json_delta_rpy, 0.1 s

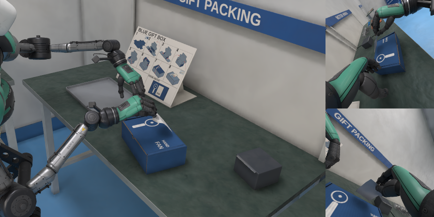R 581 -13 184, 83 14 -55, 54 9 84, 0, tips 15 43 124, 21 54 125, 4 53 125, -12 48 121, -27 51 109. L 542 185 140, 4 -5 -100, -56 83 -7, 64, tips 15 -7 124, 21 -86 125, 4 -86 125, -12 -87 122, -28 -88 109. Base. Camera 286 -1054 817, 27 83 -49, 96 -28 6

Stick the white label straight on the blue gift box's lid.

{}
